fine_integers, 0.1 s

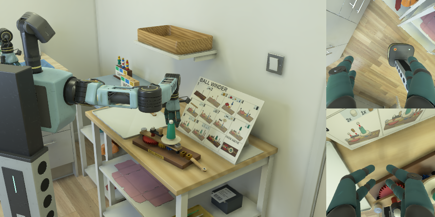R 374 -501 884, 1 -1 -100, -82 -57 0, 23, tips 18 -20 131, 19 20 131, -19 19 131, -19 -19 131. L 302 370 1046, 0 0 -100, 0 -100 0, 112, tips 19 66 131, 19 -66 131, -19 -66 131, -19 66 131. Base. Camera -1065 -976 1620, 86 31 -40, 34 -94 0
37385,-50086,88446,27844,-14507,114,2312,1840,-1964,13086,1857,1968,13102,-1857,1908,13132,-1857,-1946,13118,30209,36965,104581,-31414,2,24,11170,1856,6610,13104,1857,-6605,13106,-1857,-6605,13105,-1857,6614,13101,0,0,0

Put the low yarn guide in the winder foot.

36100,-52733,90221,23037,-21307,90,2296,1840,-1970,13083,1857,1977,13096,-1857,1874,13125,-1857,-1998,13114,30231,36957,104586,-31412,1,20,11170,1856,6610,13104,1857,-6605,13106,-1857,-6605,13105,-1857,6614,13101,-5,15,0
